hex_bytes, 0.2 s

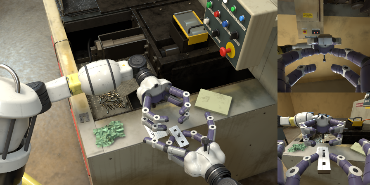R 164 1134 793, -42 23 88, 90 0 43, 202, tips 29 -143 223, 29 133 227, -29 31 233, -29 -30 233. L 145 1107 821, 44 4 -90, 90 -2 44, 53, tips 29 38 212, 29 -41 212, -29 -37 212, -29 38 212. Camera 2101, 0 75 66, 100 0 0

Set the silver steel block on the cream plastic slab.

80283C81C80080080000080080080080080080080080080080080080081277665281789E803C09800800800800800800800800800800800800
